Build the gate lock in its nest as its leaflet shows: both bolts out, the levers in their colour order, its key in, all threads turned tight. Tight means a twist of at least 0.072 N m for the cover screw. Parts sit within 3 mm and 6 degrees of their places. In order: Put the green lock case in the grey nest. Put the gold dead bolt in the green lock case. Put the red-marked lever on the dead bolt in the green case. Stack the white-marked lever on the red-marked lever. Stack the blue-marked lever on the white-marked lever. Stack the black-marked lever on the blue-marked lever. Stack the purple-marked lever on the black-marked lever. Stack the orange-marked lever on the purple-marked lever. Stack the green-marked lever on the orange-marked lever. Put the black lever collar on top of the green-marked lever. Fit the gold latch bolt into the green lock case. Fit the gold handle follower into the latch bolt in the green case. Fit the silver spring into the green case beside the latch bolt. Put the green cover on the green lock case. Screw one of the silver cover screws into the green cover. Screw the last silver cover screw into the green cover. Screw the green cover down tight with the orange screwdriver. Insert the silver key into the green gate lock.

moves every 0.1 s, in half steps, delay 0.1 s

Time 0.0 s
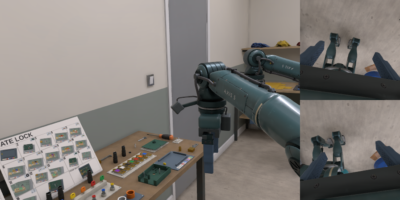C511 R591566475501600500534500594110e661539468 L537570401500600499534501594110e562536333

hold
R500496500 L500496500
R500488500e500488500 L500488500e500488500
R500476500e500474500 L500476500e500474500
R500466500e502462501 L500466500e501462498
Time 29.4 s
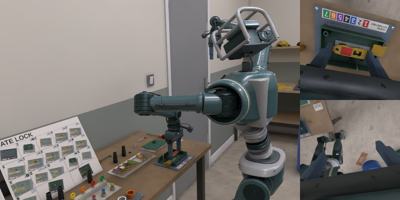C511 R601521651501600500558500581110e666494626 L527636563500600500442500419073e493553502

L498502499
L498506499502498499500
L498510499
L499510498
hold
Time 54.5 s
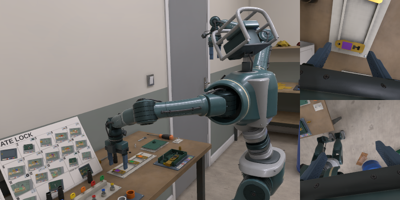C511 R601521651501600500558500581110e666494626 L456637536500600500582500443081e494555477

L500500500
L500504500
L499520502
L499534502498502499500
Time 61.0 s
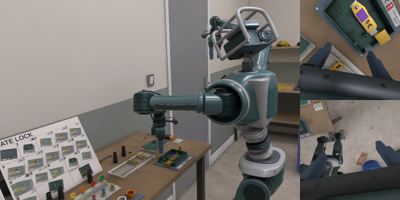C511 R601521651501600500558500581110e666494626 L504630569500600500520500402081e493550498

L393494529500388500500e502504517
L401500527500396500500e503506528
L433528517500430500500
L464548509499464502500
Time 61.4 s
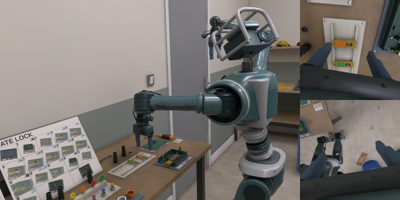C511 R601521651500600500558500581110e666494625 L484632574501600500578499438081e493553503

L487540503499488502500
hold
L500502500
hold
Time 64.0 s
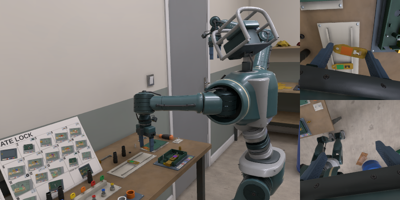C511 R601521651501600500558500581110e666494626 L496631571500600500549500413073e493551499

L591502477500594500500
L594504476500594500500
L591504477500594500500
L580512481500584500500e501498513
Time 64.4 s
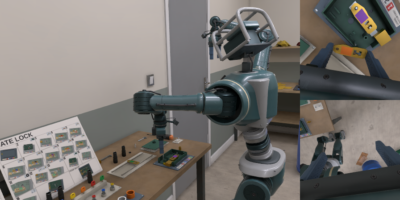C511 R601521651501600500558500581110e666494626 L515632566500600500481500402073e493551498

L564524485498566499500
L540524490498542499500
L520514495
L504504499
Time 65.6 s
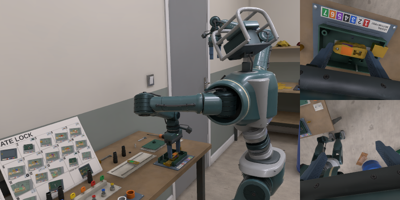C511 R601521651501600500558500581110e666494626 L527638563501600500442501418073e493553502

L500500500
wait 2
L500504500
L500508500
L500510500
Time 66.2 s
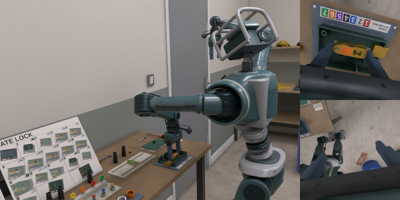C511 R601521651501600500558500581110e666494626 L527639563501600500442501418073e493554502

L500508500
hold
hold
hold
L500500500500500500510
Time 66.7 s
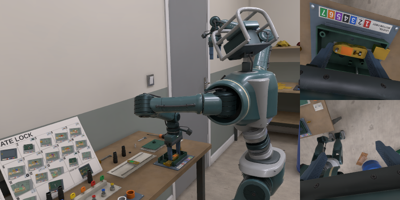C511 R601521651501600500558500581110e666494626 L527640563501600500442501418073e493554502

L500500500500500500504
hold
hold
L500490500
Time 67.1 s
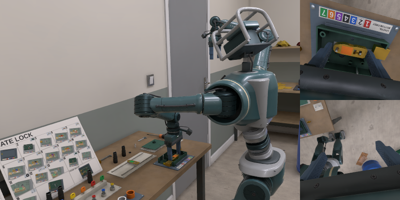C511 R601521651501600500558500581110e666494626 L527640563501600500442501418077e493554502

L500470500
L492450500500496500500
L480438499500490500500
L455444498500470500504
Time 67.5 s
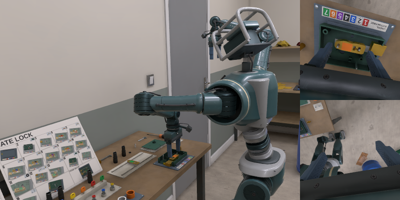C511 R601521651501600500558500581110e666494626 L525633563501600500444501417077e493550499

L429466495500438500500e500478463
L408486493500416500500e500488463
L401496491500414500500
L399500491500416500500
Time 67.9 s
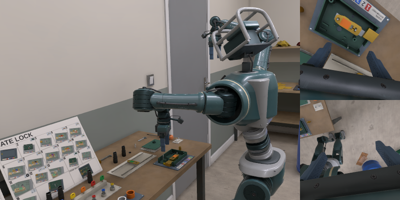C511 R601521651501600500558500581110e666494626 L510626562501600501487501401081e493547491

L399502491500416500500
L398500493500416500500e500502492
L398500493500416500500e500498500
L404506494500420500500
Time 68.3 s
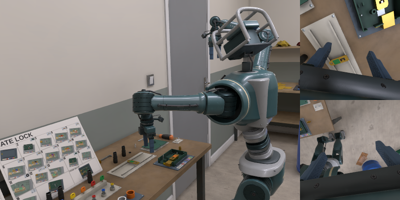C511 R601521651501600500558500581110e666494626 L488626560501600501547500412081e493548488

L415520493498426499500
L437538495499446502500
L469556498499474502500
L490550499
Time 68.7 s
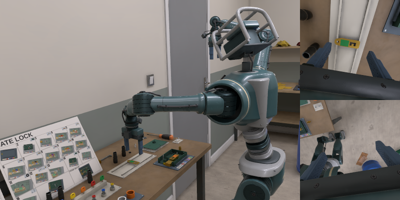C511 R601521651501600500558500581110e666494626 L473632559500600500582500442081e493553491

L498526499
L500506500
hold
hold
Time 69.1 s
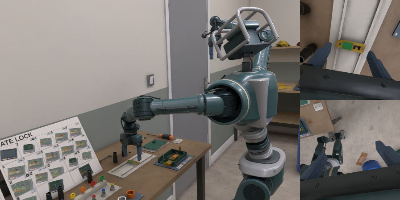C511 R601521651501600500558500581110e666494626 L472637559500600500582500443081e493555491

L501520502500502500500
L501536502
L502532501
L500516500
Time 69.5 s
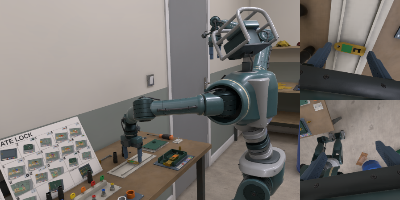C511 R601521651501600500558500581110e666494626 L473642559500600500582500442081e493557493

hold
hold
hold
L500500500500500500488
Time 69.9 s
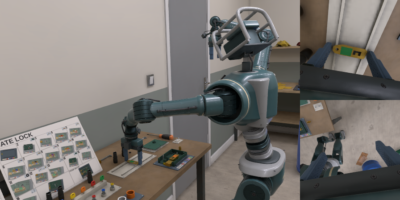C511 R601521651501600500558500581110e666494626 L473643559500600500582500442081e493558493

hold
hold
hold
L500490500
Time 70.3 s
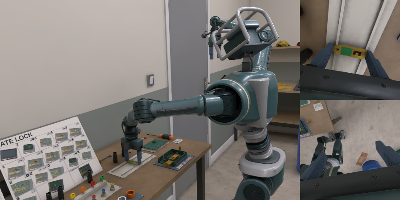C511 R601521651501600500558500581110e666494626 L473643559500600500582500442073e493558493

L500474500e499482496
L499454502e498470493
L500438500
L515434500500514500500
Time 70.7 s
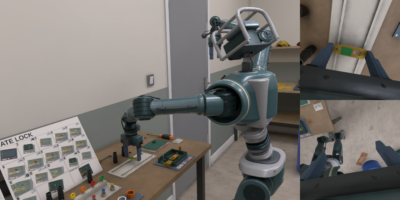C511 R601521651501600500558500581110e666494626 L472634559500600500582500442073e493553491

L543444503500536500500
L573464506500560500500
L594484505498578499500e501486496
L606498506498586499500e501488504
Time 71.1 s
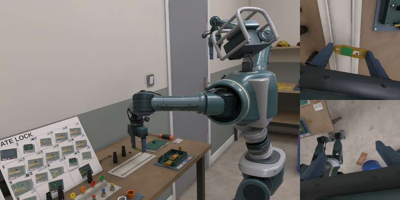C511 R601521651501600500558500581110e666494626 L486626560500600500553500415073e493548488

L609500509500590500500e500490508
L608500507500588500500e500498516
L608500507500590500500e499498525
L606506506500592500500e501498535
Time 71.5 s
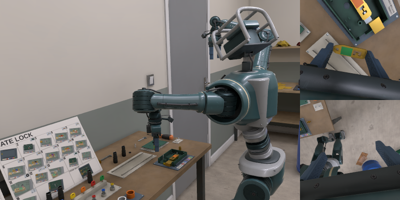C511 R601521651501600500558500581110e666494626 L509626562499600500490500401073e493547491

L600514507499594498500e502502546
L579530505498576499500
L551550504500536500500
L527550501
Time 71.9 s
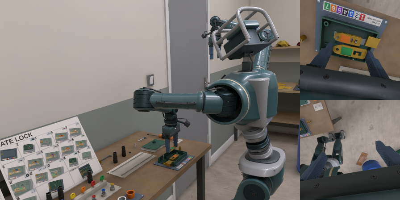C511 R601521651501600500558500581110e666494626 L526632563499600500442500419073e493550500

L508528500501500498500
hold
hold
L500498500
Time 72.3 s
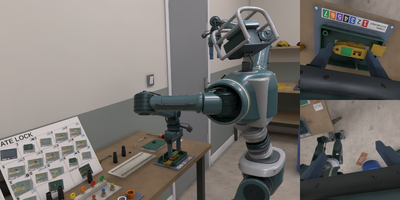C511 R601521651501600500558500581110e666494626 L527636563500600500442500419073e493552501

hold
L500500500
L500504500
L500506500
L500510500
L500512500
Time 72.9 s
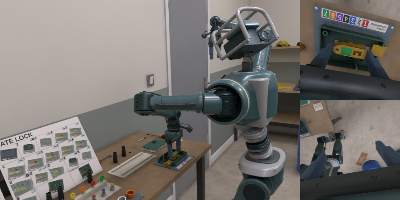C511 R601521651501600500558500581110e666494626 L527636563500600500442500419073e493553501

hold
hold
hold
L500506500
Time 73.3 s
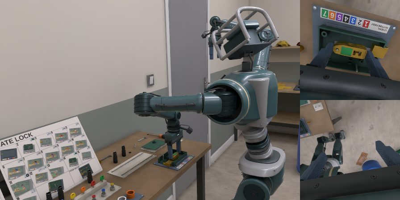C511 R601521651501600500558500581110e666494626 L527638563500600500442500419073e493553502

L500510500
L500508500
hold
hold
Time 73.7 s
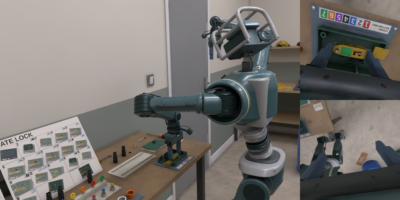C511 R601521651501600500558500581110e666494626 L527639563500600500442500419073e493554502

L500500500500500500510
L500500500500500500504
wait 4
L500496500
L500482500
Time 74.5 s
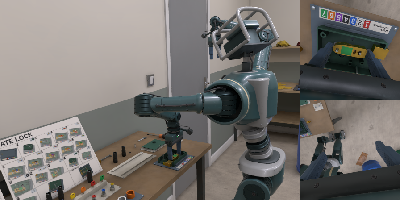C511 R601521651501600500558500581110e666494626 L527639563500600500442500419077e493554502

L500464500
L500452500
L500452500
L500470500
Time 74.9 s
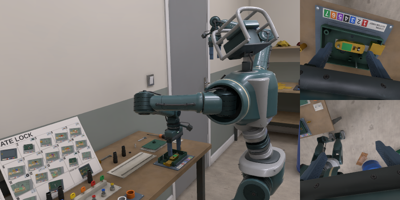C511 R601521651501600500558500581110e666494626 L527631563500600500442500419077e493549500

hold
L500500500
hold
B501500500
B509500500
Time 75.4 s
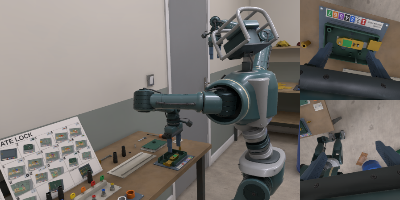C511 R601521651501600500558500581110e666494626 L527629563500600500442500419077e493549500

B523500499
B535500499
B537499499
B527499499
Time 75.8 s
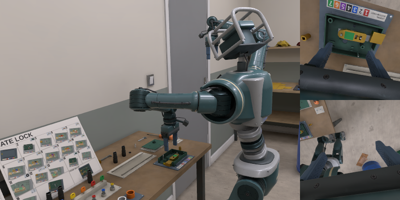C511 R593521657501600500558500581110e657494633 L519629569500600500442500419077e483549507

hold
hold
hold
hold
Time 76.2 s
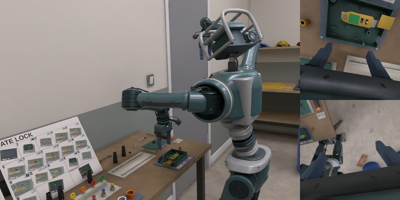C511 R590521659500600500558500581110e655494634 L515629572500600500442500419077e481549509

hold
hold
hold
hold
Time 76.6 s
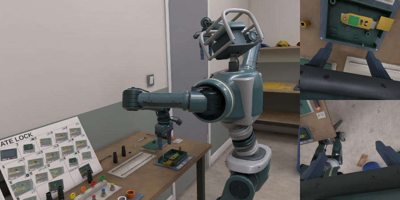C511 R590521660501600500558500581110e655494634 L515629572500600500442500419077e481549509

hold
L472490513500474500460
L443480528500448500460
L421482538500430500460
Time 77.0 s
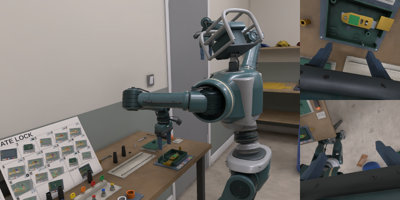C511 R590521660501600500558500581110e655494634 L511628574500600500452500412070e481548508

L414494543500422500461
L412500542500418500500e502502521
L409500543500416500500e503502526
L411500544500418500500e504506530
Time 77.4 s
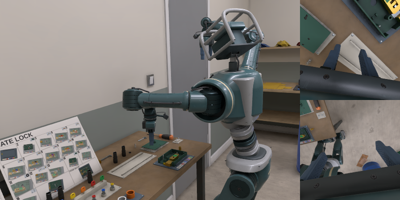C511 R589521660501600500558500581110e655494634 L493626582500600500507500400034e481549512

L409500543500416500500e506510533
L409500543500416500500e509508544
L414506543499420502500
L430524535501438502500
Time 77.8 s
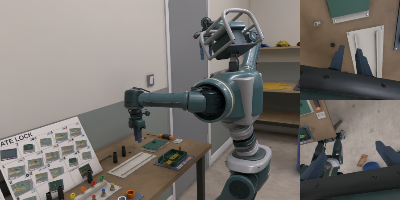C511 R590521660500600500558500581110e655494634 L474626592501600499564499423026e483552521

L452544522501458502500
L475562510500478500500
L491564504
L500542500
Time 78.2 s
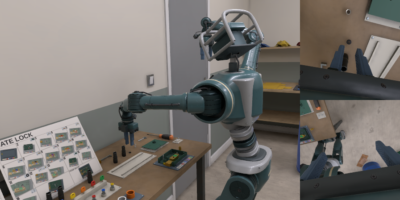C511 R589521660501600500558500581110e655494634 L465636596501600500582499443026e485560527

L502514501501502502500
L500500500
hold
L500504500
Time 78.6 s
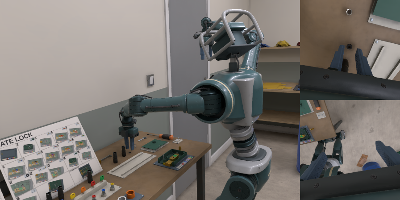C511 R590521660501600500558500581110e655494634 L466640596500600500582500442026e485560527

L499518502
L499532504
L499528504
L500518500
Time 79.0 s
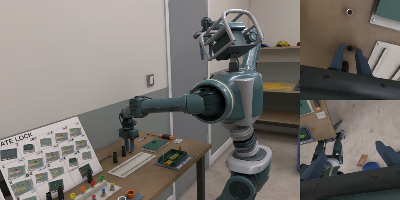C511 R590521660501600500558500581110e655494634 L465644596500600500582500442026e486564528

L500506500
hold
hold
L500502500500500500484
hold
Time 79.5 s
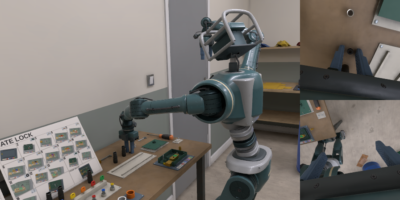C511 R590521660501600500558500581110e655494634 L465645596500600500582500442026e486564529

hold
hold
L500500500
L500488500e499484504
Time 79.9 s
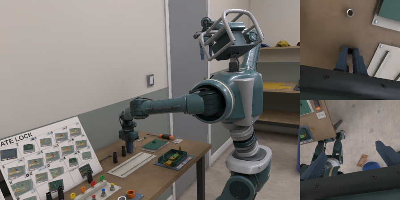C511 R590521660501600500558500581110e655494634 L465645596500600500582500442013e486564528

L500474500e497478497
L499458502500500500500
L501452498
L499444502
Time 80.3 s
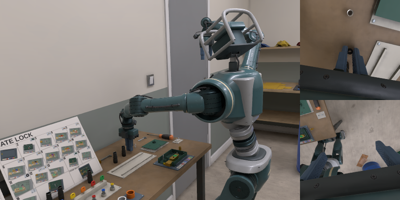C511 R590521660501600500558500581110e655494634 L465639596500600500582500442013e485559527

L505446497500498500500
L530450488500486500500
L559458475500474500500e488458459
L584474465500462500500
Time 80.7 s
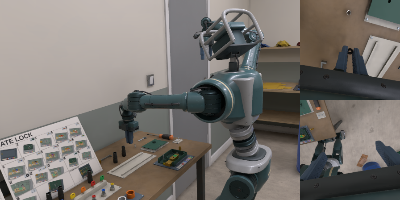C511 R589521660501600500558500581110e655494634 L470628595500600500585500448013e483552522

L597490458500454500500
L603500456499452498500
L603502456499452498500e497480474
L605502456501452498500
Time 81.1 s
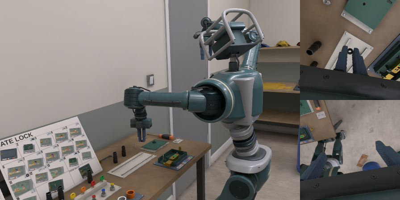C511 R590521660501600500558500581110e655494634 L490626586500600500597500478013e482547514

L605502456500452500500
L606502454499452498500
L603502456499452498500
L601506457501450498500e504498516
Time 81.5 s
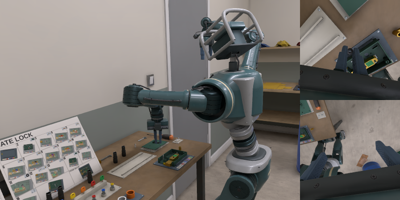C511 R590521660501600500558500581110e655494634 L512626577500600500599500512013e482546512

L598516459500450500500
L575538469498464499500
L545554481499482498500
L519540491
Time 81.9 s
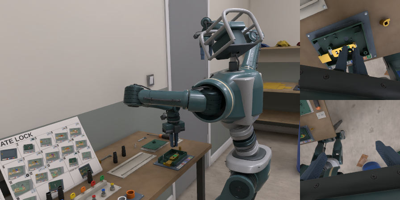C511 R590521660501600500558500581110e655494634 L529631569499600499591501540013e482550518

hold
L500500500
hold
L499500502
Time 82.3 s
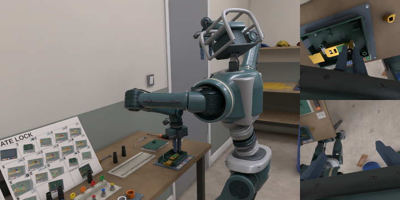C511 R590521660501600500558500581110e655494634 L531635568500600500591500542013e482551518

L498504501
L498508501
L498512501
L499512502
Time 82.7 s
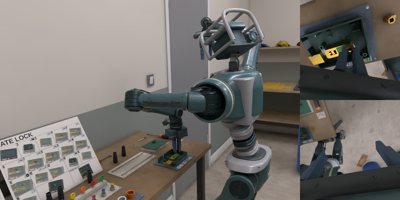C511 R590521660501600500558500581110e655494634 L531636569500600500591500542013e482552518

L500508500
hold
hold
hold
L500504500
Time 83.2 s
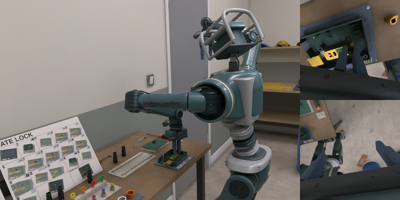C511 R590521660501600500558500581110e655494634 L531637569500600500591500542013e482553518

L500508500
L500508500
hold
hold
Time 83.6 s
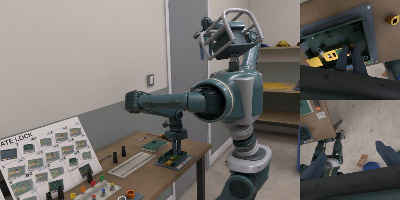C511 R590521660501600500558500581110e655494634 L531639569500600500591500542013e482554518

hold
L500500500500500500506
hold
hold
hold
